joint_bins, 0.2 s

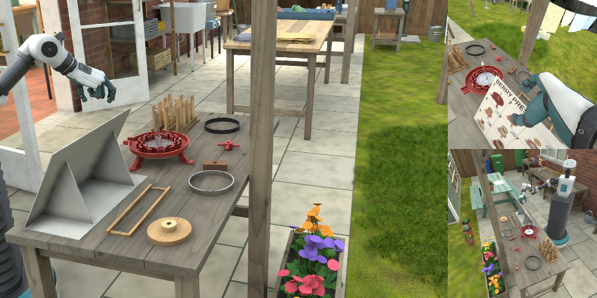R joints 31 53 107 59 -86 38, 525 -404 1098, 10 36 -93, 97 -25 0, 60, tips 15 9 124, 24 84 125, 6 84 125, -10 40 66, -21 39 59. Torso joints 360. Base. Camera 400 -1808 1509, 33 85 -40, 93 -37 -1

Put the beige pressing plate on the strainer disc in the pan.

128 127 128 127 127 128 160 128 128 128 128 128 128 128 128 128 128 128 128 128 128 128 128 111 99 139
